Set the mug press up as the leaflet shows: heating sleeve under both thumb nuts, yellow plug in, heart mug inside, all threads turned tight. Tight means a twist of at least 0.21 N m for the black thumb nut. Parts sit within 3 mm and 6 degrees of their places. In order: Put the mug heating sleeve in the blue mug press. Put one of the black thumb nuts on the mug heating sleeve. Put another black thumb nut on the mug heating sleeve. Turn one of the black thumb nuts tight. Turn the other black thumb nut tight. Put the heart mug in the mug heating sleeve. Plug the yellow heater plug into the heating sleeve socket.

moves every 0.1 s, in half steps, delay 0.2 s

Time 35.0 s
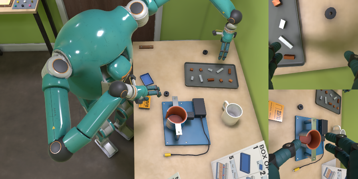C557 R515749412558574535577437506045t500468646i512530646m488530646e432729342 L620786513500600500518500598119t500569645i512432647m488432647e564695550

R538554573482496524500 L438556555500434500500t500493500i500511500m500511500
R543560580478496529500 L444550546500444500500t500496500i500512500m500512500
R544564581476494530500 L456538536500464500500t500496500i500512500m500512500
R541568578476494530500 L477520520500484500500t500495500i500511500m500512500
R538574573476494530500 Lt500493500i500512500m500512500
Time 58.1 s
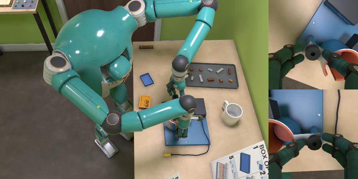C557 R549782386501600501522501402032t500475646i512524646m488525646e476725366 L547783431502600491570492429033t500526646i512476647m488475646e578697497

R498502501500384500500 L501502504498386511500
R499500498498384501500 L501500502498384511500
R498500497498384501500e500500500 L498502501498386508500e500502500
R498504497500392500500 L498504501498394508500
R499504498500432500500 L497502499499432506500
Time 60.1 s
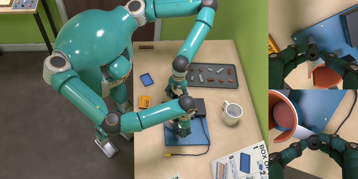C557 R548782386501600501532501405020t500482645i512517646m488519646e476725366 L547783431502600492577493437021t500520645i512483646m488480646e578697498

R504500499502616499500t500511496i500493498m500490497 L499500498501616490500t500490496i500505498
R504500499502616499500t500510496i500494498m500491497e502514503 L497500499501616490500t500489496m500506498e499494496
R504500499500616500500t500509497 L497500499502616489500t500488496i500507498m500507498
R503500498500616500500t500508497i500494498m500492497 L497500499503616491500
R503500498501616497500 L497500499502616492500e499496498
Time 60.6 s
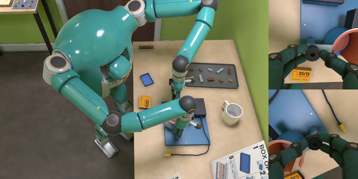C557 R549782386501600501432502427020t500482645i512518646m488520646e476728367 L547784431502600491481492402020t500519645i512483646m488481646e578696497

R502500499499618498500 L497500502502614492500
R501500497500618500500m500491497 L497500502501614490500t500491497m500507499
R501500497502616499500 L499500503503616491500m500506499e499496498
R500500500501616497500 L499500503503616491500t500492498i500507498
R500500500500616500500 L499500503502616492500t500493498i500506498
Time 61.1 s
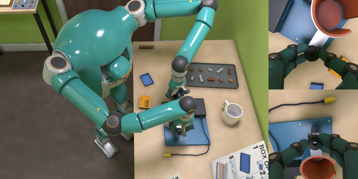C557 R549783385501600501403501526020t500483645i512519646m488520646e476730367 L546784431502600491405499470020t500518645i512482646m488480646e577695496

R500500500500616500500e500518507 L499500503501614490500t500494498m500505499e498494501
R498500501500616500500 L499500503501614490500t500495498i500505498m500504499
R498500501502616499500t500509497i500492498m500490498 L501500502503616491500t500497499i500504499m500503500
R499500503500616500500 L501502502503616491500t500498500i500503499m500502500e499496498
R499500503500616500500 L501502502501616490500m500504499
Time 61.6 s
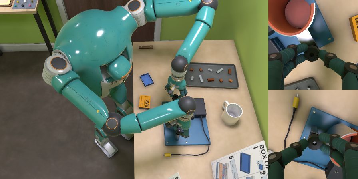C557 R548783385501600501477499597020t500482645i512518646m488520646e475734368 L546784431502600492428507569021t500518645i512482647m488479647e577694496

R499500503499616498500i500494498m500492497 L501500502502616492500
R499500503499616498500t500509497i500496499m500494498 L504502502503616491500t500498499m500503499e500496500
R499500503500608500500t500507497i500497499m500495498 L503502501502606492500i500502499m500502499
R499500503500568500500 L503500501501568494500t500499499
R501500502500524500500t500506498i500498499m500495499 L502500499501526497500t500497499m500503499
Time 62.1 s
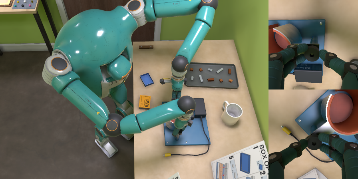C557 R548783385501600500574499568020t500481645i512518646m488519646e475738370 L546784432502600491525508597021t500519645i512482646m488479647e577693496

Rt500507498i500497499 Li500503499
Rt500509497i500496499m500494498 L500500500t500495499i500504499m500505499
Rt500507497i500497499m500495498 Lt500496499i500503499m500503499
Rt500502499i500499499m500498499 Lt500499500i500501500m500501500
R500500500500498500500t500499500i500501500m500501500 L500500500500496500500t500501500i500499500m500499500
R500498500500490500500t500498500i500503500m500502500 L500498500498490501500t500503500i500497500m500497500
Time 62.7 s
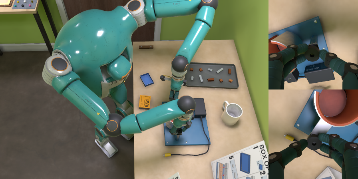C557 R548783386501600500580499560021t500481645i512518646m488519646e475739370 L546784432502600492536507593021t500519645i512483646m488479647e577693496

R500496500500476500500t500497500i500504500m500504500 L500496500499476503500t500504500i500496500m500496500
R502498499500440500500t500496500i500504500m500504500 L500498500499440506500t500504500i500496500m500496500e498496501
R501500497500406500500e499488496 L499500498498404508500t500503500i500496500m500499500
R501500494498390501500 L499500498498388508500t500502500
R502502496498384501500t500499500i500501500 L497502499498384508500
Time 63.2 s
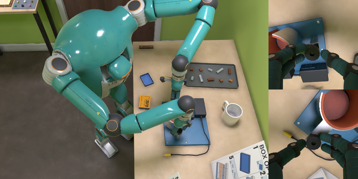C557 R548782386502600500557499582029t500476645i512522646m488523646e475736370 L547783432502600491503509600030t500524646i512478646m488475647e577693497

R505496497500384500500t500499500i500501501 L499500498497384509500t500501500e500500500
R502498499500384500500i500501501 L499500498497384509500
R503500501500384500500 L501500497497384509500
R503502501498384501500i500501500 L501500497497384509500e500502500
R503500501498384501500e503492501 L502500499498384511500
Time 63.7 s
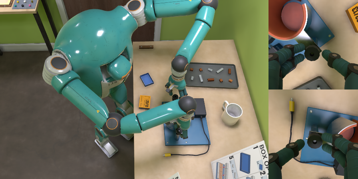C557 R549782385502600500455501590032t500475645i512524647m488524646e475732368 L546783431502600491414506550032t500525646i512476646m488475647e577694496

R503498501500384500500 L502498499498384511500
R501502502501384502500 L502500499498384508500
R503500501500386500500 L502500499498384508500e499500496
R502500503500384500500 L502500499497384509500
R501500504500384500500 L502500499497384509500
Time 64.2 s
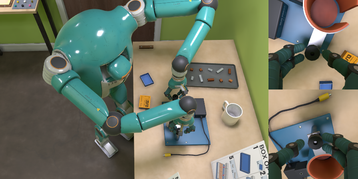C557 R549782385502600501400502503033t500475645i512525647m488524646e476729367 L547783431502600491415497447032t500526646i512476646m488475647e577695496

R501498504500384500500 L503500501497384509500e499502503
R499500503500384500500 L501500502499384510500
R498498501500384500500 L501500502499384510500
R497502502500384500500 L501502502497384509500e501504502
R497500502500384500500 L501500502497382509500
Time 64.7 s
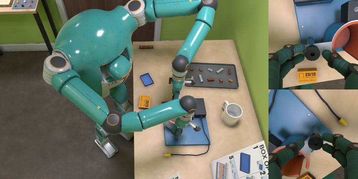C557 R549782386502600501449502414033t500475645i512525647m488525647e476726367 L547783431502600491506491401032t500526646i512476646m488475647e578696497

R496500501498386501500 L501498502497384509500
R497498499499384498500 L499500503499384510500e500500500
R498500501500384500500 L498500501499384510500
R497500499500384500500e500500500 L500500500497384509500
R497500499498384501500 L499500503497384509500
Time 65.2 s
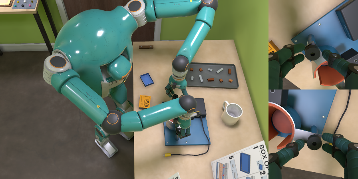C557 R549782387502600501552500415033t500475645i512525647m488525647e476724366 L547783432502600492591495460032t500526646i512476646m488475647e578696498

R496502498498384501500 L498502501497384509500e500502500
R498504497500392500500 L498506501498392508500
R499502496500432500500 L498504501499432506500
R499500498500474500500 L500500500499474503500
hold
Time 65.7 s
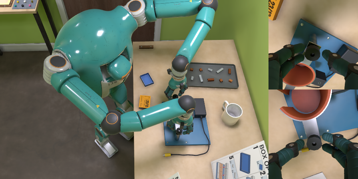C557 R548783386502600501600499499033t500475645i512525647m488525647e475723365 L547784432502600491583503556032t500526646i512476646m488475647e578698498

L500500500
Rt500504500i500496500m500496500 Lt500495500i500503501m500505500
R500500500500502500500i500495500m500495500 L500500500500502500500i500504501m500506500
R501500502500504500500t500505500i500495500m500495500 L500500500500504500500t500495500i500504500m500506500
R501500502500508500500t500502500i500498500m500498500 L500500500502508499500t500497499m500503499
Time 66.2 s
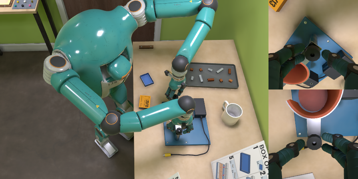C557 R548783386501600501600498504028t500477645i512522647m488522647e475723365 L547784432502600491580504560027t500522646i512478647m488479647e578698498

R500500500500520500500t500510497i500493498m500492498 L500500500502520499500t500493497i500505498m500506497
R501500502500558500500t500512496i500492497m500491497 L500500500501558494500t500494498m500505498
R503500501500594500500t500505498i500497499m500495498 L502500499502596492500t500495499i500503499e499494498
R504500502500612500500t500505498i500497499m500495498 L502500499502612492500t500494498i500503499m500506498
R504500502502616499500t500506497m500495498 L502500499502616492500t500492497i500504499m500507498
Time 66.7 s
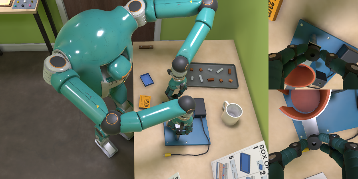C557 R548783386501600501593499463021t500481645i512517646m488519646e475724366 L547784432502600491597500523021t500520645i512482646m488480646e578697498

R504500502502616499500t500508497i500496499m500494498 L502500499503616491500t500491497m500508498e498492497
R504500502502616499500t500510496i500495498m500492497 L499500498502616489500i500504499
R506500501500616500500t500513495i500492497m500490497e502512503 L499500498501618490500
R506500501500616500500t500514495m500489497 L499500498502618492500t500492497i500503499m500507498e501496497
R504498499499616498500t500515494i500490497m500487496 L499500498503616491500t500491496i500503499
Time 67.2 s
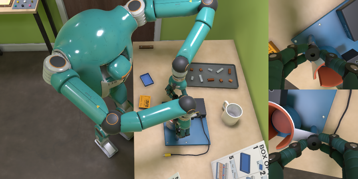C557 R549783386501600501512501401020t500481644i512517645m488519646e476726367 L547784431502600491565492425020t500520645i512483645m488481646e578697498

R504498499501618497500t500514495 L499500498502616489500t500490496i500504499
R503500498502616499500t500513495 L499500498501618490500t500489496m500507498e498494497
R503500498502616499500i500490497m500487496 L497500499502618492500i500505498m500508498
R503500498500618500500t500512495i500491497m500488496 L497500499503618491500
R503500498500616500500t500511496 L497500499501616490500e498498497
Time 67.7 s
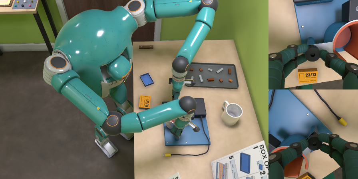C557 R549783386502600501418502443019t500482644i512517646m488520646e476728367 L547784431502600491463493407020t500519645i512483646m488481646e578695496

R502500496499616498500i500492497 L498500501501616490500
R501500497499616498500t500510496m500489496e498516504 L498498501502618492500
R501500497501616497500m500489497 L498500501503616491500
R501500497502616499500 L499500503502616492500e497492499
R499500498500616500500 L499500503502616492500t500492497m500508498
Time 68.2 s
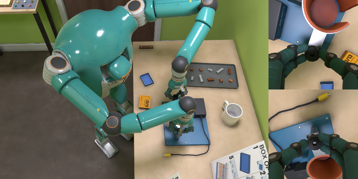C557 R549783385502600501411501546020t500482644i512518646m488520646e475731367 L546784431502600492401501489020t500519645i512483646m488481646e577695496

R500500500500618500500 L499500503501616490500
R498500501500618500500 L499500503502618489500
R498500501500616500500 L501500502503618491500e498492497
R498500501500616500500 L501500502503618491500
R499500503499616498500 L501498502502616492500
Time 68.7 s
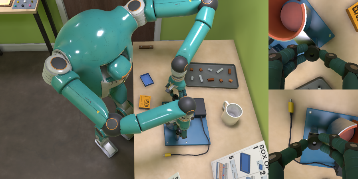C557 R548783385501600501498499600020t500482644i512517645m488519646e475735368 L546784431502600492444508583020t500518644i512482646m488480647e577694496

R499500503499616498500e500522512 L501498502502616492500e499496503
R499500503500608500500 L501500502502608492500
R499500503500570500500 L500500500500570493500t500494498
R501500502500526500500 Lt500495499i500505499m500508498
L500498500500504500500t500496499i500503499m500507498
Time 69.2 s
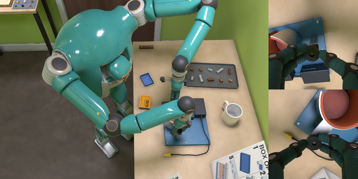C557 R548783386501600500580499560020t500481644i512517645m488519646e475739371 L547784432502600491534507594020t500518645i512482645m488480647e577693496

hold
hold
Rt500509497i500495499m500493498 Lt500497499i500502499m500505498
R500498500500496500500t500503499i500498499m500498499 L500500500500498500500t500499500i500501500m500502500
R500498500500490500500t500499500i500501500m500501500 L498498501498490501500t500501500i500499500m500499500
R500496500500476500500t500498500i500502500m500502500 L498496501498476501500t500502500i500498500m500498500
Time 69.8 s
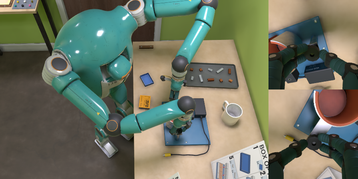C557 R548783386501600501581499559020t500481645i512517645m488519646e475739371 L547784432502600492536507593021t500519645i512482646m488480647e577693496

R499496498500440500500t500497500i500503500m500503500 L497496499499442506500t500503500i500496500m500497500e499496498
R501498497500406500500i500503500m500503500 L499498498498410508500t500504500i500496500m500497500
R501500497500390500500 L499500498498392508500
R502500496498386501500t500499500 L500500500498388508500m500498499e500502500
R503500498498386501500t500499500i500501500 L499500498497388509500t500501500i500499500
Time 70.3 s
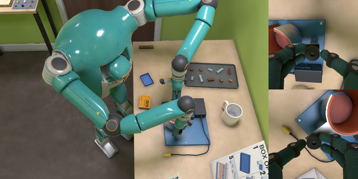C557 R548782385502600501540499592027t500477645i512520646m488523646e475736369 L546783432502600491485509599029t500523645i512478646m488476648e577693496

R503500498500386500500t500499500i500502500m500501500 L501500497497388509500t500501500i500499500
R502500499500386500500t500499500 L500502500498388508500i500499501e501500497
R503500501500386500500t500499500 L501500497498390508500
R503500501498384501500 L501500497497390509500
R503498501498384501500t500499501i500501501e503492501 L502500499497388509500e501502502
